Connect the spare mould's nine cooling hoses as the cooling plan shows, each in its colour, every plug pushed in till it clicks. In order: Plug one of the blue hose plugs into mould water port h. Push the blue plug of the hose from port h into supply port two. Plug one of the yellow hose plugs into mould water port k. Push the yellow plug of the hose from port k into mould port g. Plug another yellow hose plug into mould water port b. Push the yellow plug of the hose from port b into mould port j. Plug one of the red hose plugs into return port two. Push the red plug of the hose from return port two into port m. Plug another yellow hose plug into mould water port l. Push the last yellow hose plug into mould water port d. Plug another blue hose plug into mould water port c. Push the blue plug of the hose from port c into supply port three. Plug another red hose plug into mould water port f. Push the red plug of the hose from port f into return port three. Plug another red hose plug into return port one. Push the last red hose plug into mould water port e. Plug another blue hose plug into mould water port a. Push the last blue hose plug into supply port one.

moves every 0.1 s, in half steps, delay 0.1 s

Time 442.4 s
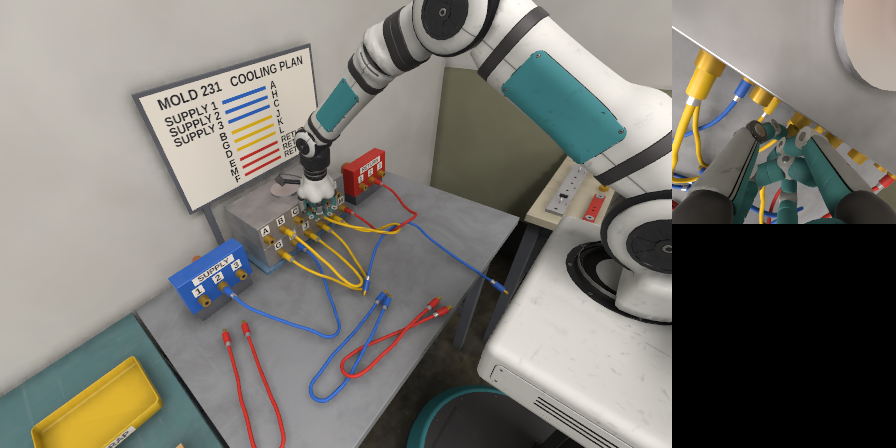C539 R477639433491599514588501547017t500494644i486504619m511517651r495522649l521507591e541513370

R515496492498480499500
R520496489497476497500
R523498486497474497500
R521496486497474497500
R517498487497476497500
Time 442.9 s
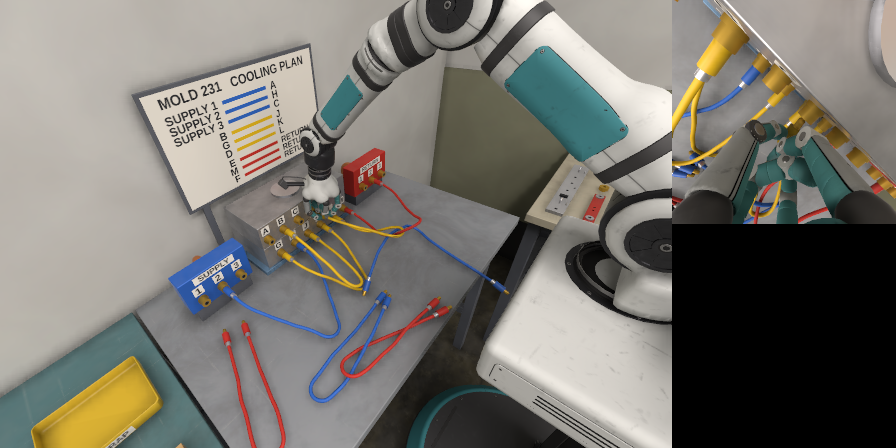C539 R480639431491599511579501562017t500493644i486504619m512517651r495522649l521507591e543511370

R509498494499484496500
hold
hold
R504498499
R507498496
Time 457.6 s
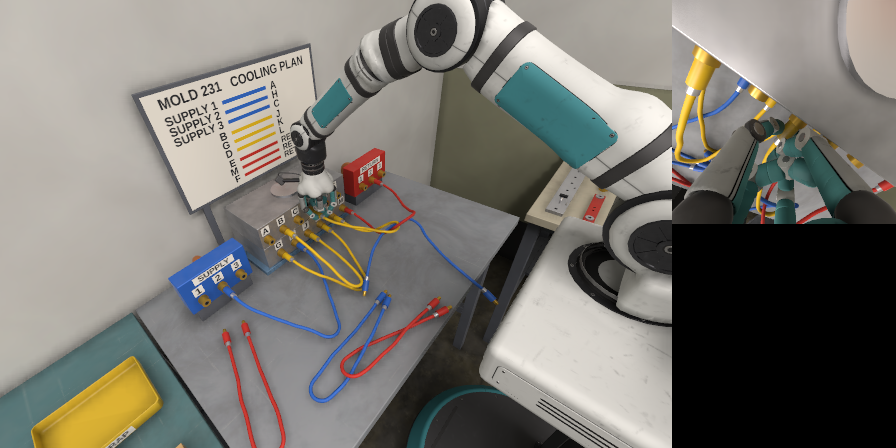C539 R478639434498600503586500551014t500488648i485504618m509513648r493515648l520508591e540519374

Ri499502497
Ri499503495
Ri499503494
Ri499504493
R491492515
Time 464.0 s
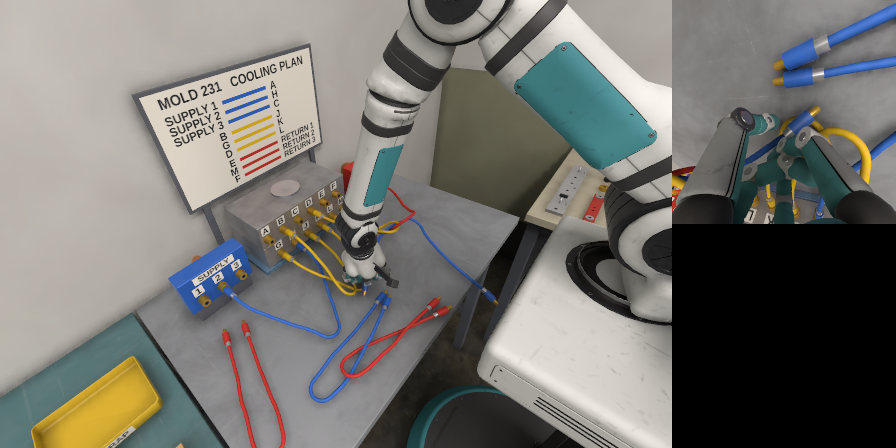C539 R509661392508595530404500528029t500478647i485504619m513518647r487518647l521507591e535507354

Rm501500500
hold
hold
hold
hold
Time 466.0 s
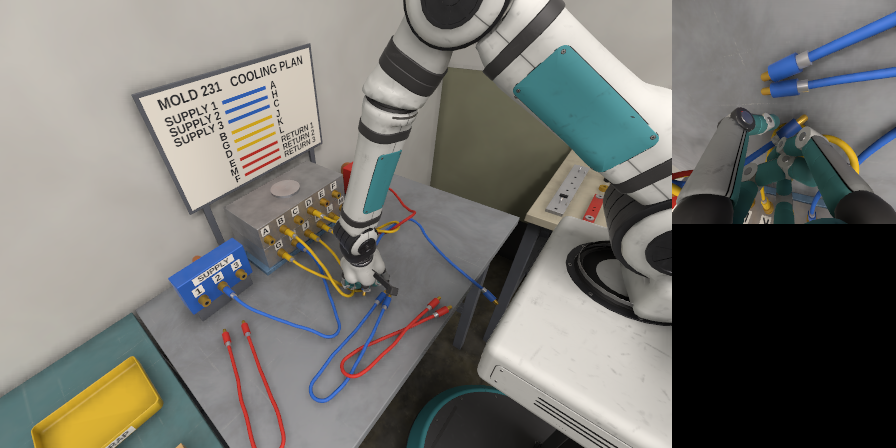C539 R508663388508595530404499528028t500478647i485504619m512518647r487518647l521507591e534507352

Rr504494500
Rt500505499m496494499r504495499
Rt500507497m496492498r505494498
Rt500511495m496492498r506492498
Rt500517490m496490496r506492497
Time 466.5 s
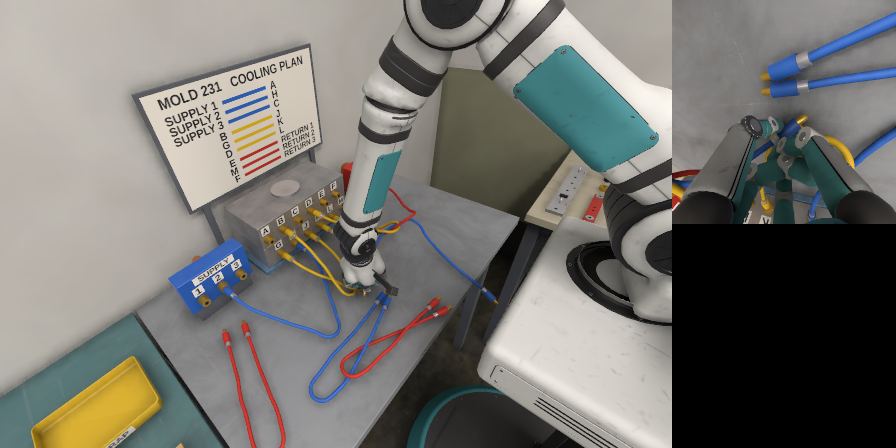C539 R508663388508595530404499528015t500485648i485504619m509513648r491513648l521507591e534507352

Rm494487493r507490495
Rt500515491m494485492r509488492
Rt500512493r508487492
R502498500
hold
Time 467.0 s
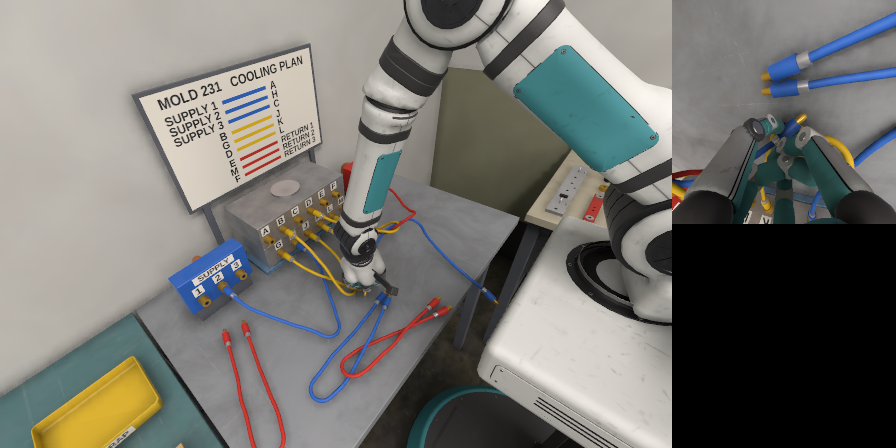C539 R508663388508595530404499528014t500486648i485504619m509513649r492513649l521507591e534507352

Rt500517491m495493496r505493496
Rt500525486m490487491r509487491
hold
Rt500522487m491484490r510484490
hold
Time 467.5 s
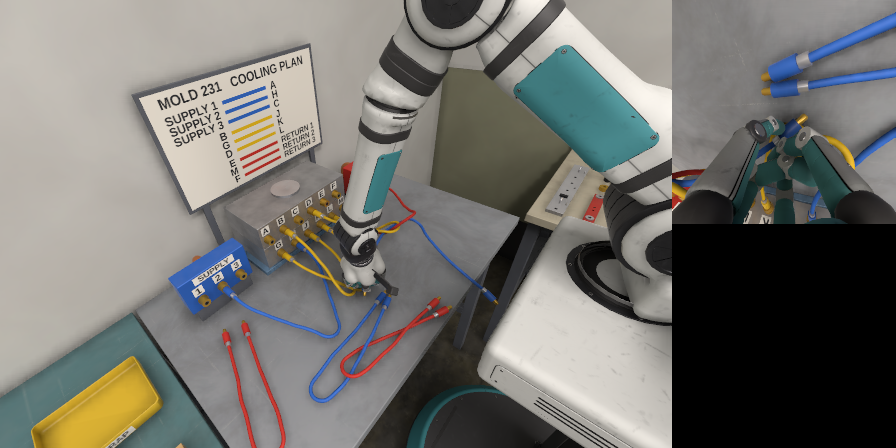C539 R508662387508595530404500528014t500489648i485504619m508515650r491514649l521507591e534507352

hold
hold
hold
hold
hold
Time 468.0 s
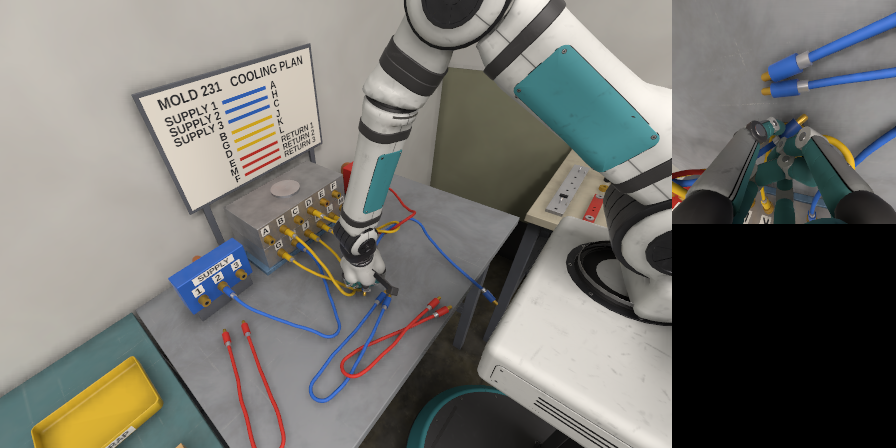C539 R508662387508595530404500528014t500489648i485504619m509514650r491514649l521507591e534507352

R515482486497502503500
R526466471491502504500
R525460459484504504500
R514462455481506505500
R501468452477508508500
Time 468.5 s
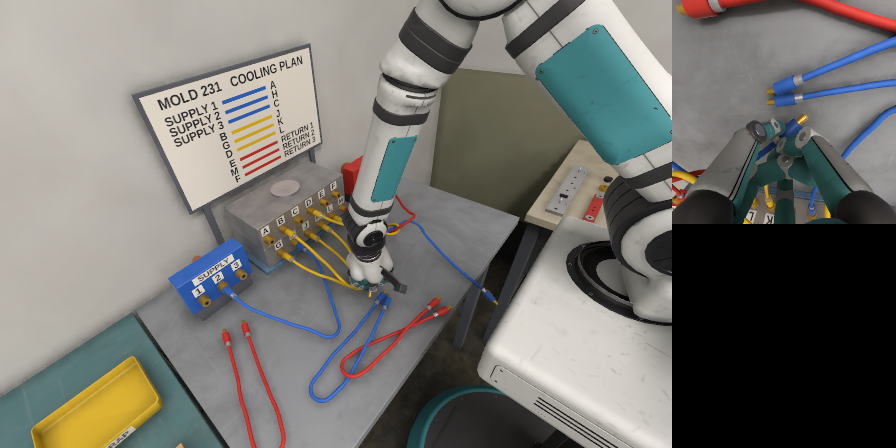C539 R511656380506597522405499530014t500489648i485504619m509515650r492515650l521507591e540501350

R492474452475508508500
R486478454475508508500
R482482451473510509500
R475486449474510511500
R469488448476508512500
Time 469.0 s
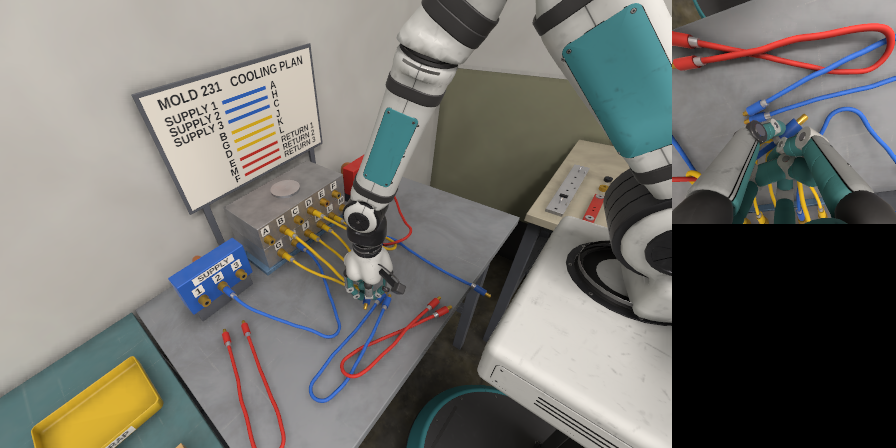C539 R507650367499600500408499539014t500489648i485504619m509515650r491515650l521507591e546495347

R467492449480506509500
R464494447485504506500
R467496450491504504500
R473496457
R483496473
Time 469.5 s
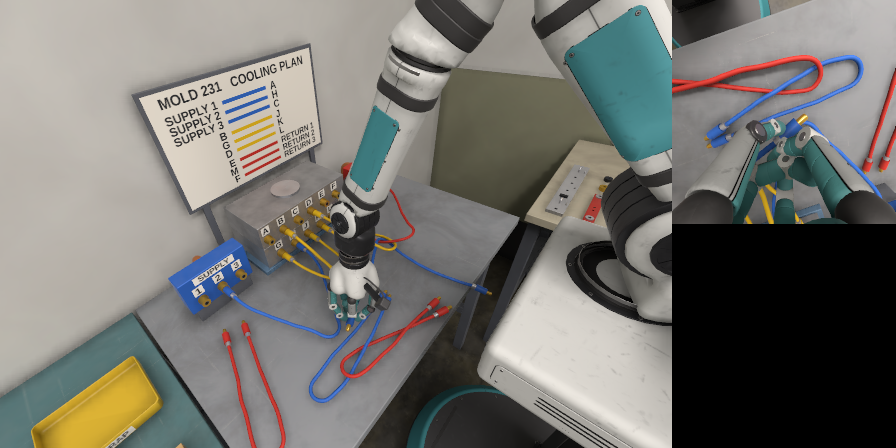C539 R497649352493599487410499543014t500489648i485504619m509515650r491515650l521507591e544495344

R493496489498498500500
hold
hold
hold
hold
R486498479500502500500
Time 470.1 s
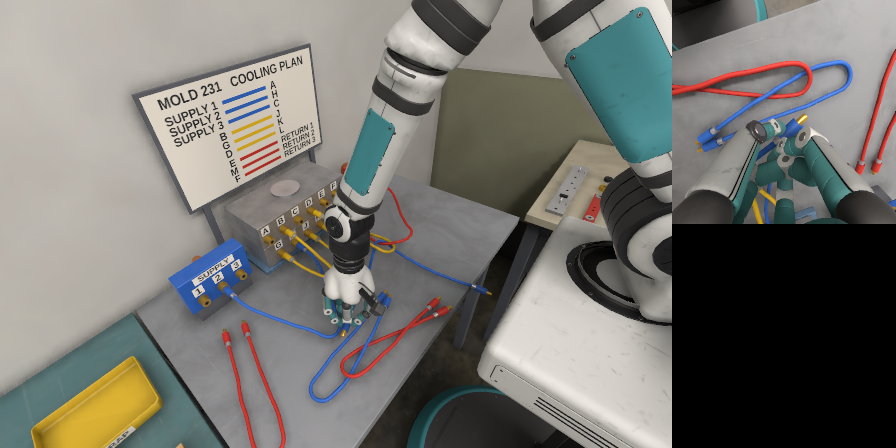C539 R495648350493599486409500542014t500489648i485504619m509515650r491515650l521507591e543495342

R469498458500504500500
R460496448500506500500
R459494444500506502500
R459496442499508502500
R457496443498508500500
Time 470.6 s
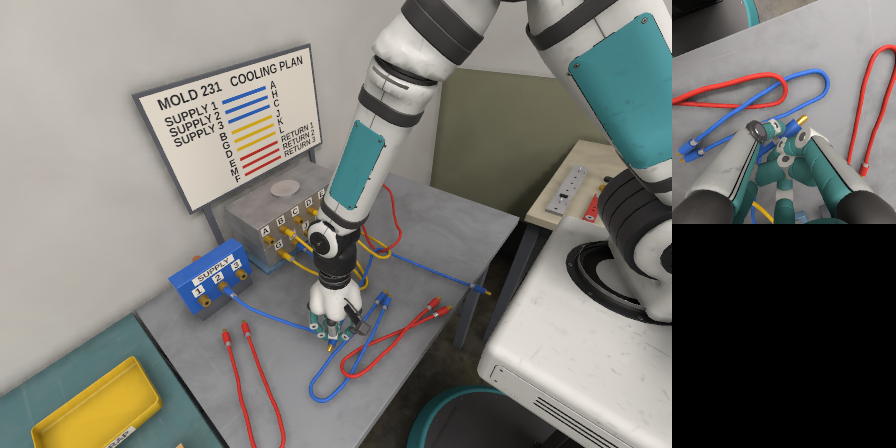C539 R487648340492599487411499546014t500489648i485504619m508515650r490515650l521507591e540496336

R457496443500506500500
R457494443
R463494450498502500500
R472496464
R485496481
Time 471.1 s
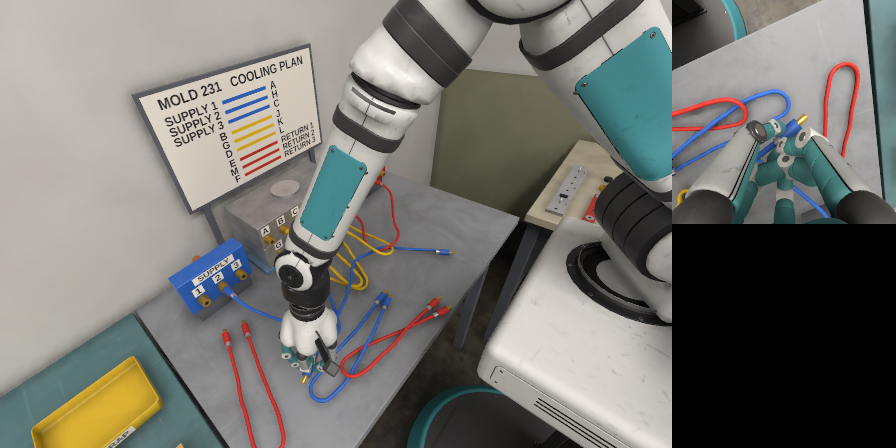C539 R477647327492599487413499550014t500490648i485504619m509515650r491515650l521507591e535499328

R496498493
hold
hold
hold
R482490486500502502500
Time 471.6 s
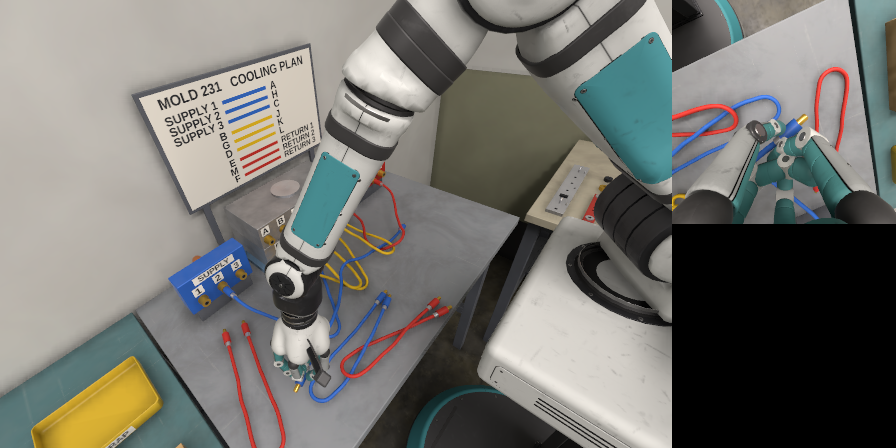C539 R473647323492599486414500550014t500490648i485504619m509515650r491515650l521507591e534500327

R458482471
R448478464498502500500
R446478464498506500500
R445478462497508503500
R445478462497506503500
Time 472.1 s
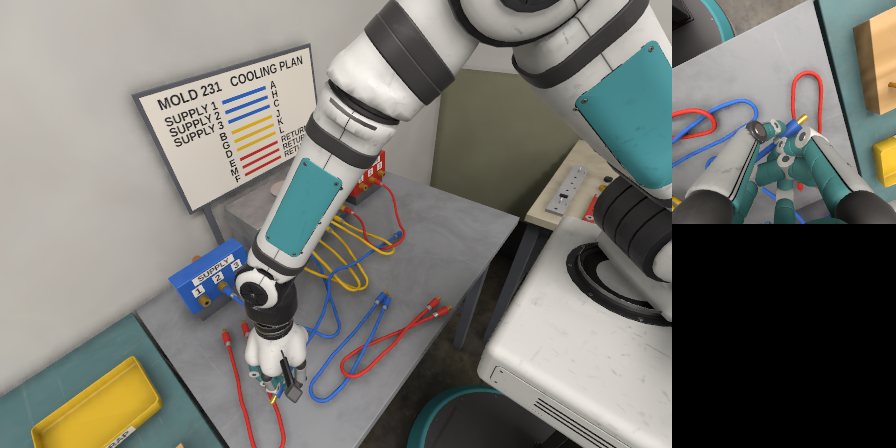C539 R462644316491599486415500553014t500490648i485504619m509515650r491515650l521507591e532502323

R443478463497506503500
R443478463497508503500
R446478464499506502500
R446476464499506502500
R445476462
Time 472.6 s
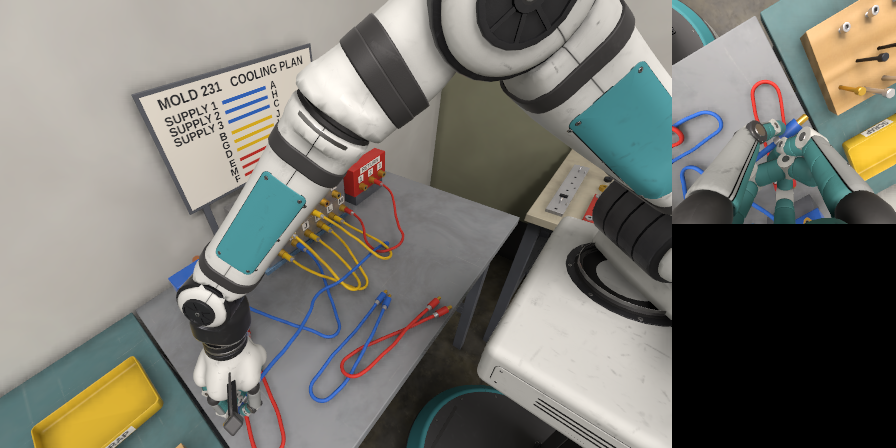C539 R448639307488598484419500558014t500490648i485504619m509515650r491515650l521507591e528506319

R445478462499504502500
R451480467499502502500
R463482474
R480488484
hold
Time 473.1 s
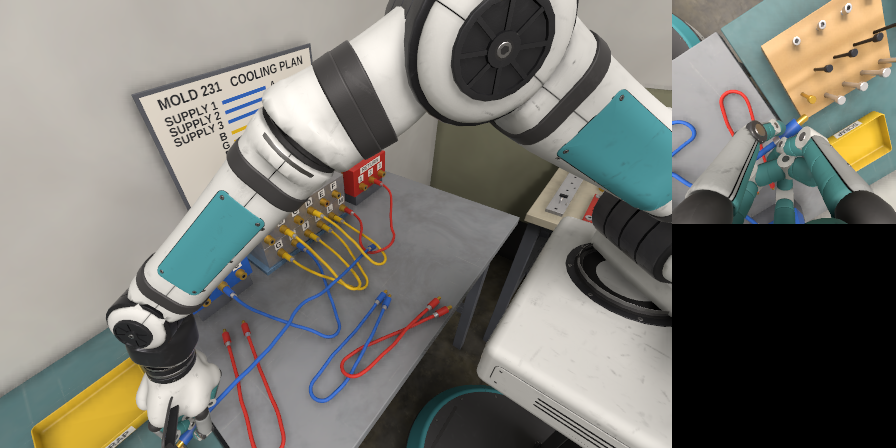C539 R432633297487598484420499561014t500490648i485504619m509515650r491515650l521507591e523512315

hold
hold
R489492488
R476486477
R470484472
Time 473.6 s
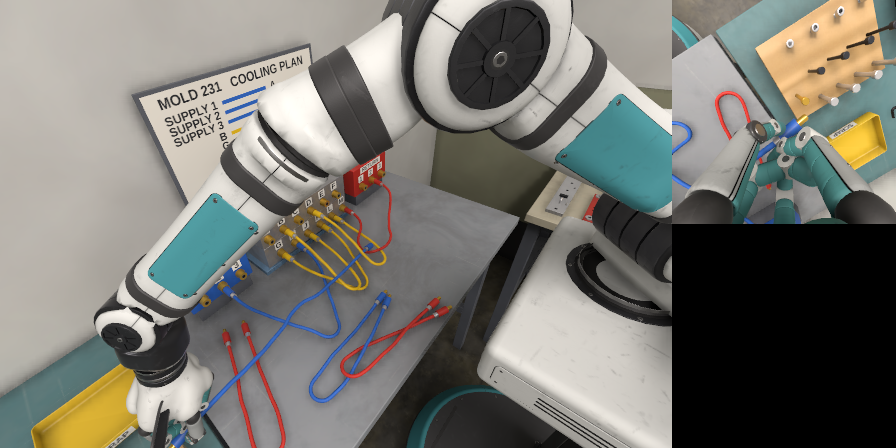C539 R431633296487598484420499561014t500490648i485504619m509515650r491515650l521507591e522513314

R469482473
R468480471
R471482476
R474484478
R476486479
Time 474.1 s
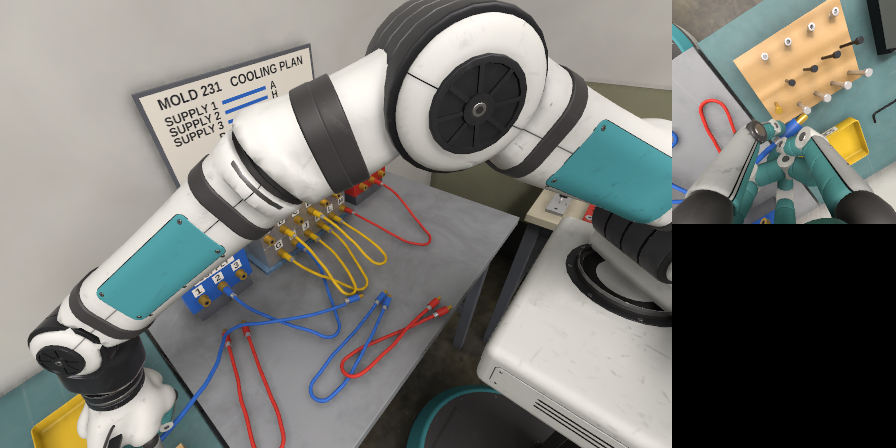C539 R422629288487598484420499561014t500490648i485504619m509515650r492515650l521507591e519519311

R488490486
hold
hold
hold
hold
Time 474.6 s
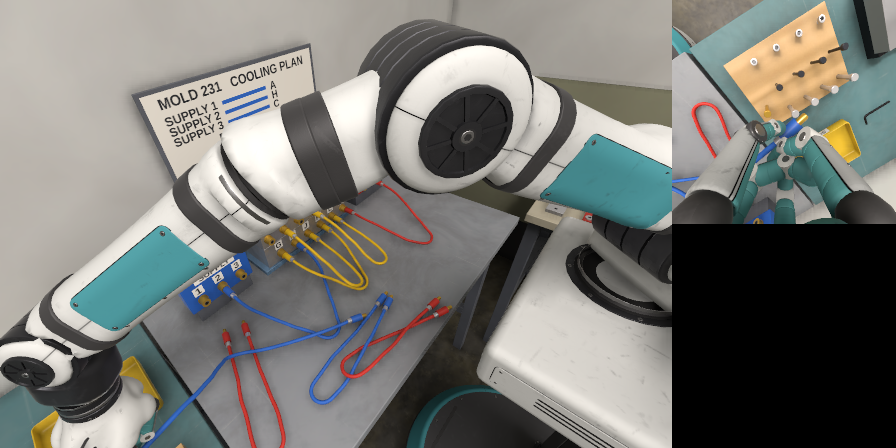C539 R418627285487598484420499560014t500490648i485504619m509515650r492515650l521507591e518521309

hold
R504476507500504500500
R504452517500506500500
R505420528500510500500
R507400535500514500500
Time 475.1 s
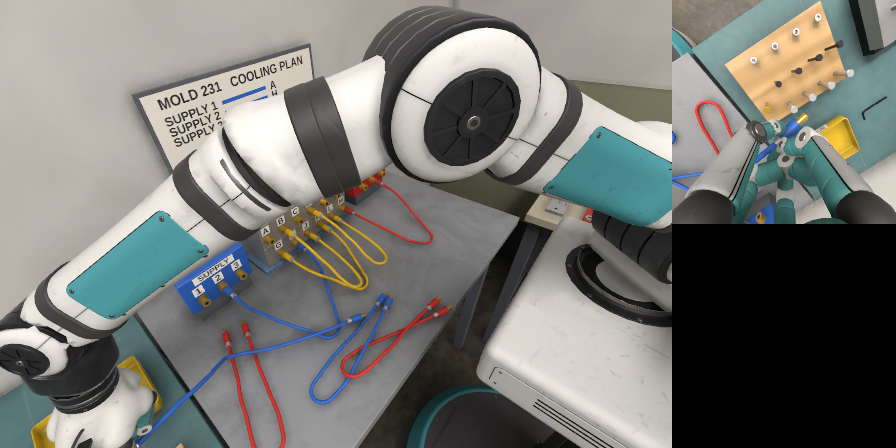C539 R417622287486598484422499562014t500490648i485504619m509515650r492515650l521507591e519519310

R506384540500518500500
R506382542500520500500
R506380542500522500500
R509382543500524500500
R515388554500526500500
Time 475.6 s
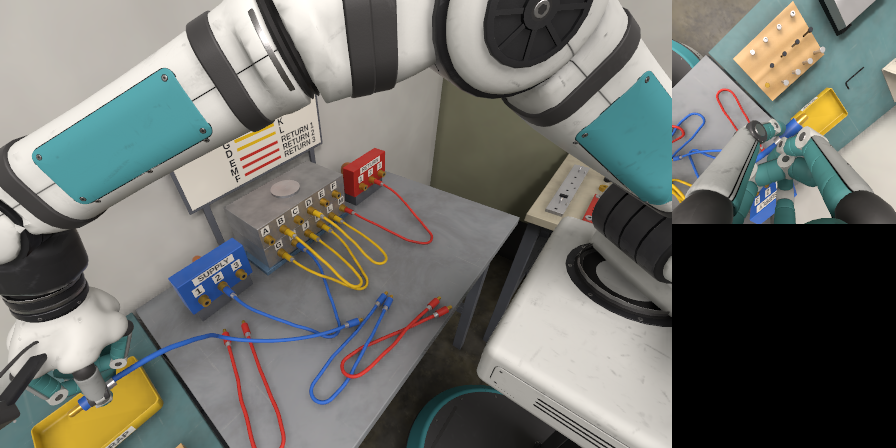C539 R418592297483598486434499575014t500490648i485504619m509515650r492515650l521507591e528506315

R522396563500528498500
R529408577500528498500
R538422585500528500500
R546440596500530500500
R552454600500532500500
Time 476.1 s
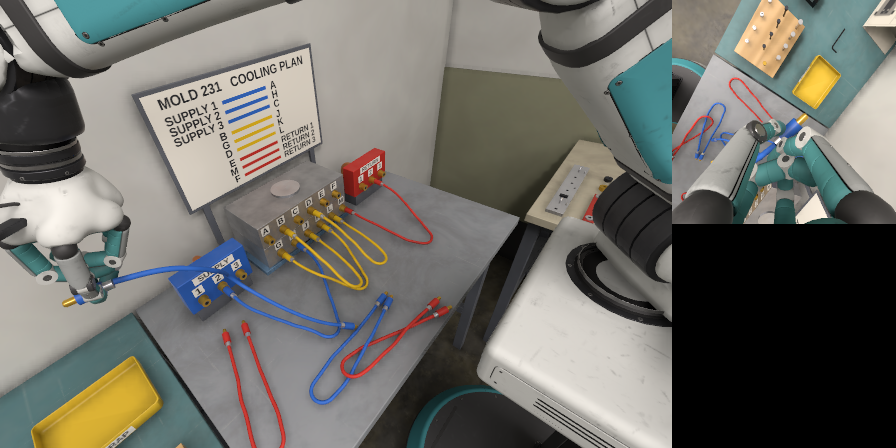C539 R424566316480597490455500589014t500490648i485504619m509515650r492515650l521507591e539495322

R555464604502532500500
R557470605502532500500
R559474605500532500500
R559476605500532500500
R561480602500532500500
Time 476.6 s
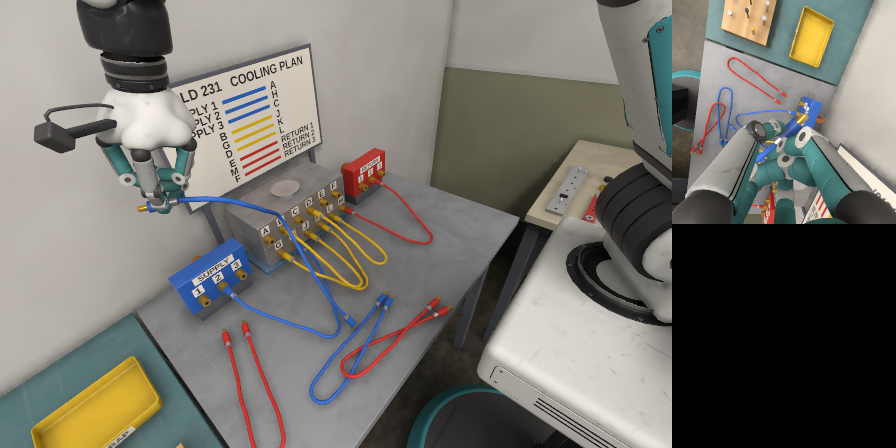C539 R438557345477597496484500599014t500490648i485504619m510515650r492515650l521507591e553487329

R566488601500532500500
R572498600502532500500
R576508597502532500500
R578518590500532500500
R581526587500532500500
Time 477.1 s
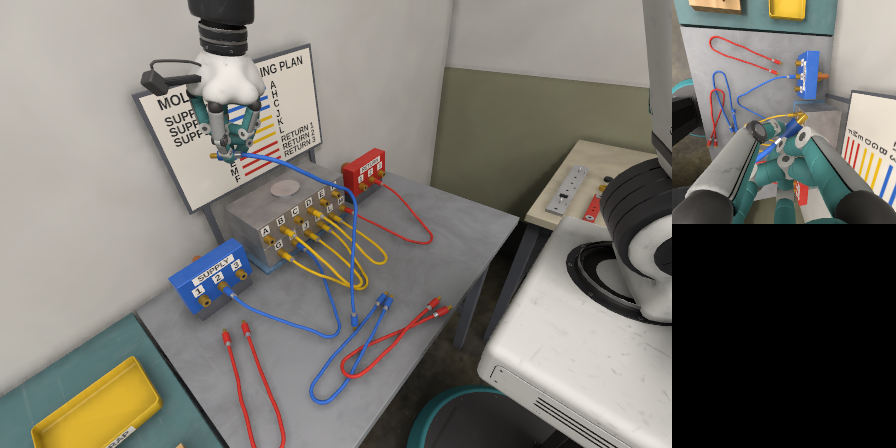C539 R456555373476597503515501599014t500490648i485504619m510515650r492515650l521507591e565482333

R582534583502532500500
R581542579502532500500
R578556573500530500500
R571568569500528500500
R554586561501528498500
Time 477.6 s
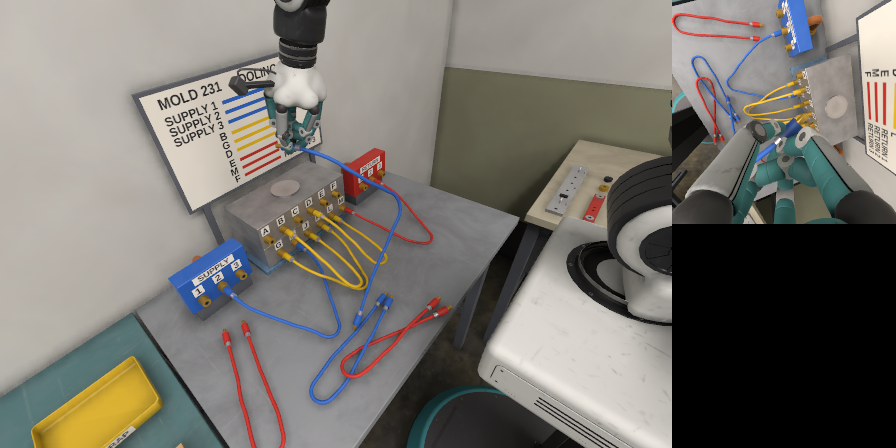C539 R478567396477597510543501590014t500490648i485504619m510515650r492515650l521507591e574480335

R537600550501526498500
R517612537502524500500
R504618524502524501500
R495620514500522502500
R488620511500520500500
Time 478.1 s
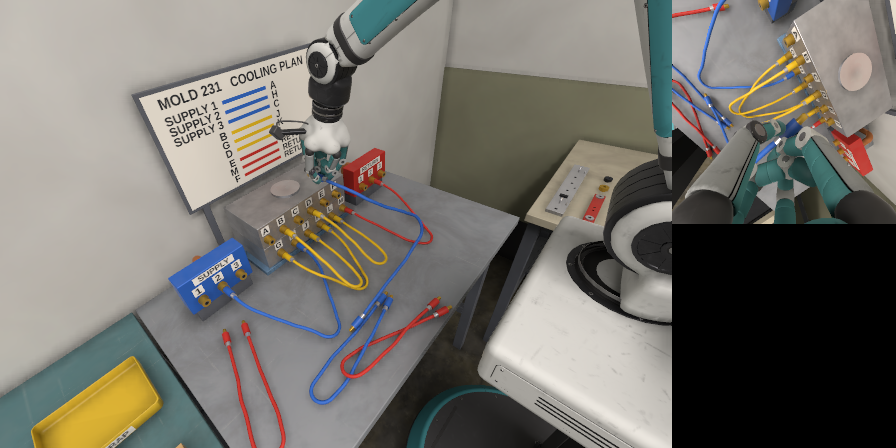C539 R486595408481597515564501577014t500490648i485504619m510515650r492515650l521507591e567484343

R486620512502518500500
R483618513502514501500
R478612518
R471600526
R468570529
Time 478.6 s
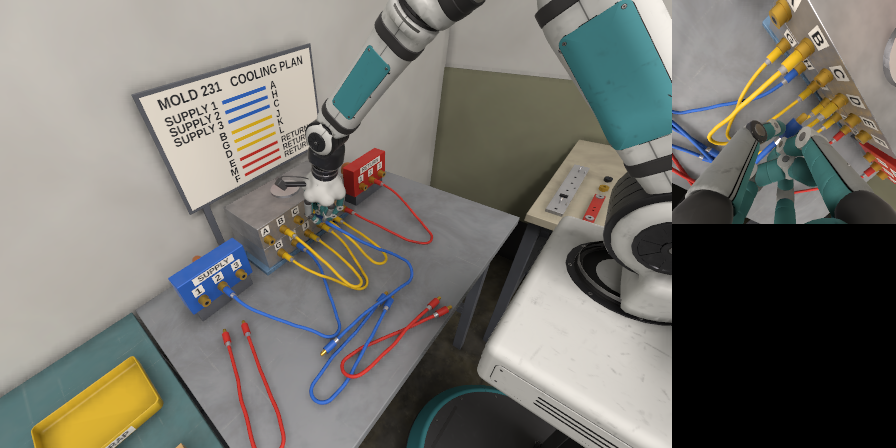C539 R482625412483597518574500567014t500490648i485504619m510515650r492515650l521507591e550497356

R468538529
R482514517
R495502505
hold
hold
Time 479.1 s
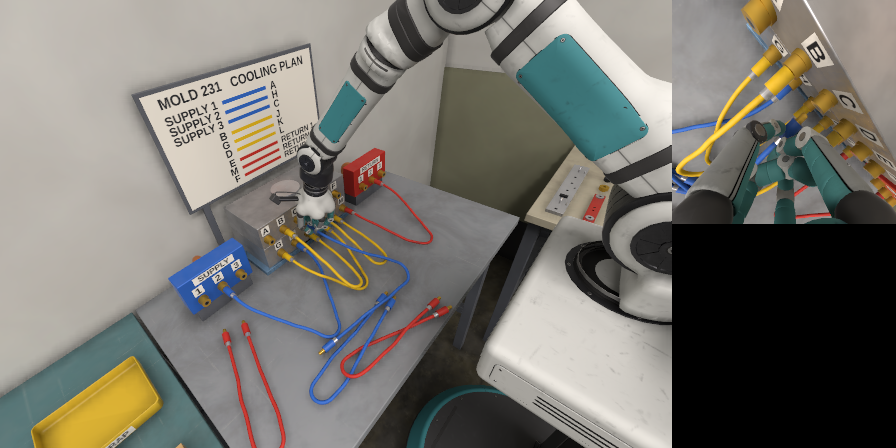C539 R474639418483597518574500567014t500490648i485504619m510515650r492515650l521507591e542506362

R496496507498508499500
R489496515498514499500
R487496516498510499500
R488496511
R492498508
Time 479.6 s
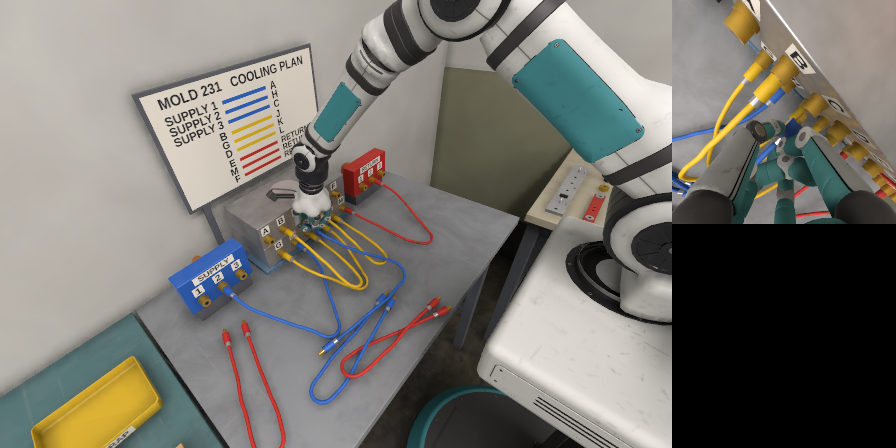C539 R472639421485597518578501562014t500490648i485504619m510515650r492515650l521507591e541508363

R496498507
hold
hold
hold
R496496507
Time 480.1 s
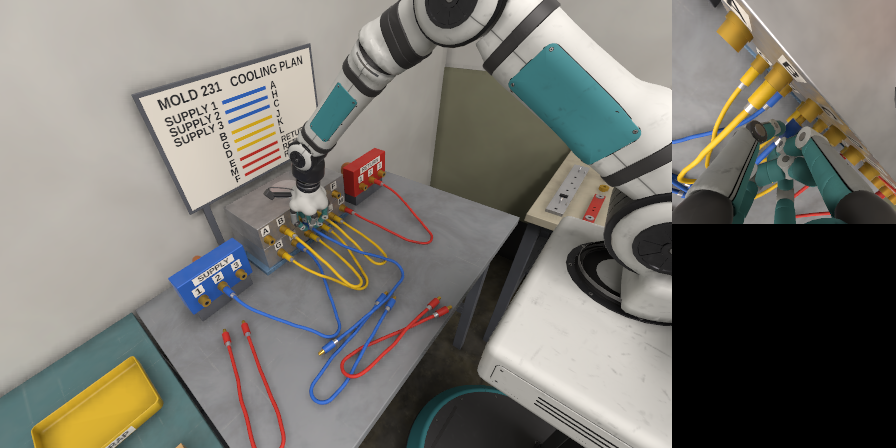C539 R471639422485597518578501562014t500490648i485504619m509515650r492515650l521507591e540509364

R491496513
R487494516
R488494517
R486492520
R485492522
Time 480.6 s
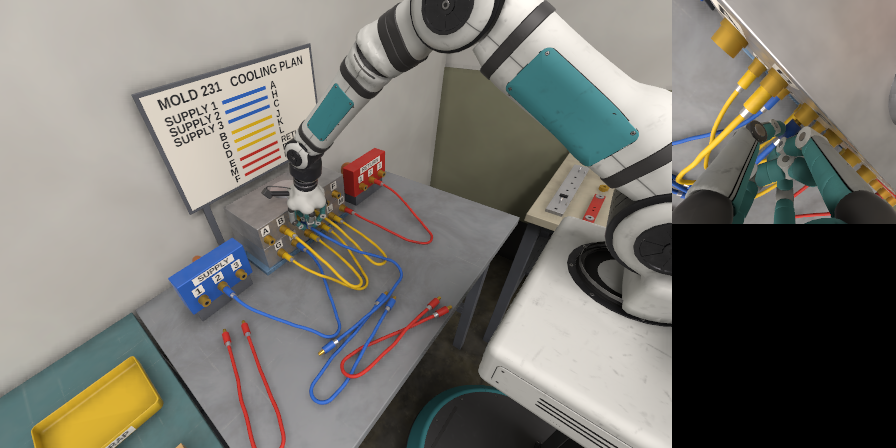C539 R469639423486598517578500562014t500490648i485504619m508515649r491516650l521507591e539511365

R485492522
hold
hold
R498496507
R504498501
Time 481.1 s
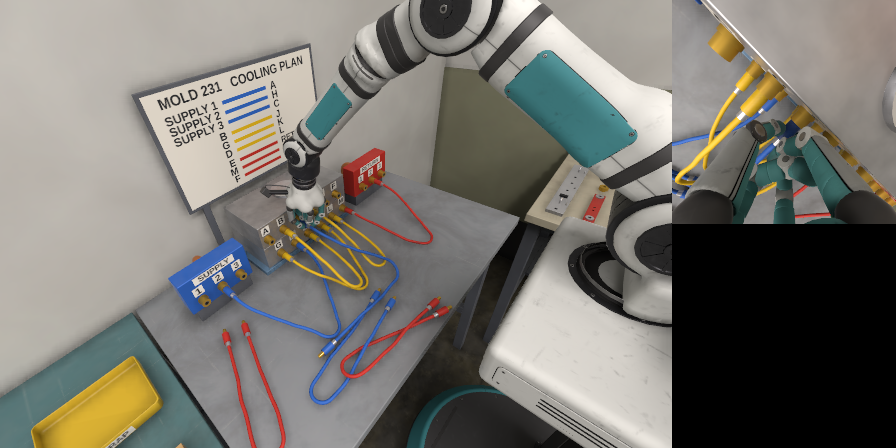C539 R469638424486598516578501562014t500490648i485504619m508515649r490515650l521507591e538512366

R507500496
R509500494
hold
hold
Rt500505495m502502500r498502500
